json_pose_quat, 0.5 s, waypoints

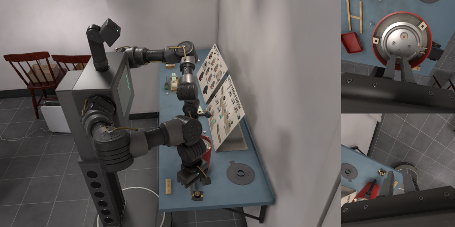R 454 -475 343, 0 1 -100, -70 -72 0, 20. L 448 -61 216, 0 1 -100, 9 -100 -1, 14. Base. Camera 473 -1154 1219, -9 79 -61, 100 5 -7
{"right": {"position": [0.454, -0.475, 0.343], "rotation": [0.003, -0.926, 0.377, 0.002], "gripper": 0.020}, "left": {"position": [0.448, -0.061, 0.216], "rotation": [0.004, -0.999, -0.043, 0.002], "gripper": 0.014}, "base": [0.000, 0.000, 0.000]}

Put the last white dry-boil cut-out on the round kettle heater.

{"right": {"position": [0.454, -0.474, 0.343]}, "left": {"position": [0.449, -0.067, 0.197], "rotation": [0.001, -0.999, -0.042, 0.000], "gripper": 0.008}}
